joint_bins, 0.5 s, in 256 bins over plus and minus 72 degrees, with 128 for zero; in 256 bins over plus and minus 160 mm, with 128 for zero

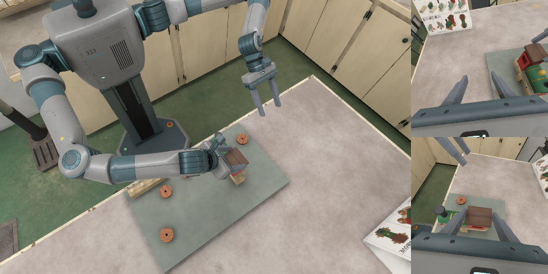R joints 83 5 -77 66 -79 62 -35, 704 197 199, 1 67 -75, 100 -1 0, 78. L joints 109 77 -108 125 60 -62 -123, 618 429 223, 66 0 -75, 0 -100 0, 71. Torso joints 802. Base. Camera 937 -65 1008, -40 24 -88, 55 83 -3

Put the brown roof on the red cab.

126 128 127 128 127 127 127 136 128 128 128 128 128 128 128 141 128 128 128 128
